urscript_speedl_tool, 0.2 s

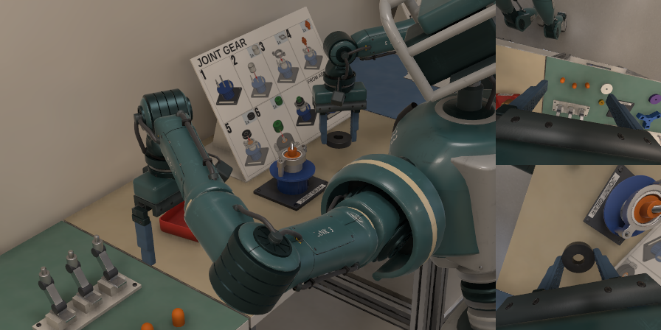R 168 869 1622, 0 100 0, -100 0 -9, 55. L -134 712 1027, 0 100 0, -65 0 -76, 110. Base. Camera 964, -2 50 87, 100 4 0

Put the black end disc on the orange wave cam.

speedl(in_tool([0.076, 0.152, -0.152, 0.00, 0.00, 0.00]), a=5) # right
rq_move(149) # right
speedl(in_tool([0.000, 0.000, 0.000, 0.00, 0.00, 0.00]), a=5) # left
rq_move(0) # left
set_base([0.000, 0.000, 0.00])
